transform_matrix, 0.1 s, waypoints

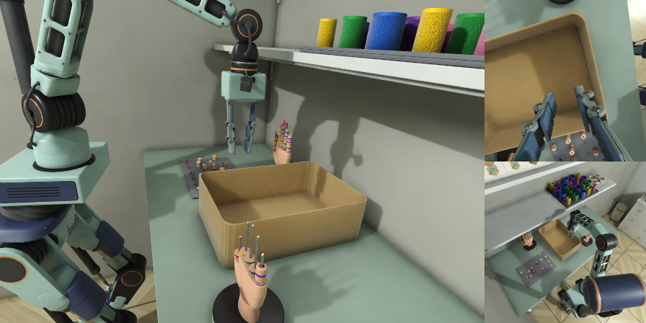R 504 -114 286, 1 0 -100, -99 -17 0, 32. Base. Camera 377 -792 531, 18 90 -39, 98 -17 6
matrix: 0.166 -0.986 0.006 0.504 -0.986 -0.166 -0.005 -0.114 0.006 -0.005 -1.000 0.286; gripper: 0.032
base: 0.000 0.000 0.000

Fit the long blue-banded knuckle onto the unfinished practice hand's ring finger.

matrix: 0.169 -0.986 0.006 0.502 -0.986 -0.169 0.003 -0.081 -0.001 -0.007 -1.000 0.278
base: 0.000 0.000 0.001
